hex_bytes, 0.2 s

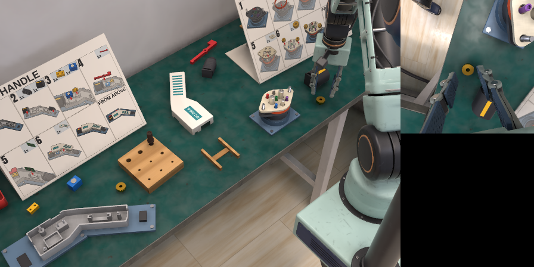R 328 1050 1056, 0 100 0, -96 -1 27, 42. Base. Camera 1116, -3 76 65, 100 4 0

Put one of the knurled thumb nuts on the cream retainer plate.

7F980E924800800800B2E800800800
